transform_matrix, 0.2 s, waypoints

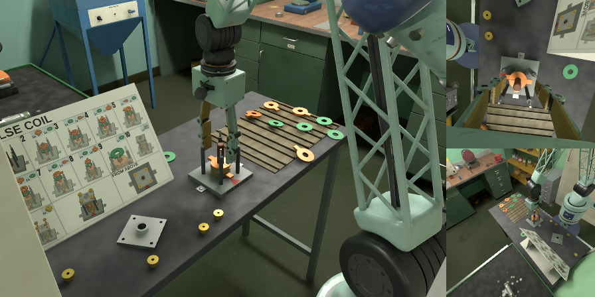R 543 -246 94, 1 0 -100, 98 -20 1, 86. Base. Camera 57 509 693, 44 -71 -55, -85 -53 0
matrix: 0.202 0.979 0.005 0.543 0.979 -0.202 -0.001 -0.246 0.000 0.005 -1.000 0.094; gripper: 0.086
base: 0.000 0.000 0.000

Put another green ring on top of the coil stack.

matrix: 0.202 0.979 0.004 0.543 0.979 -0.202 0.000 -0.247 0.001 0.004 -1.000 0.132
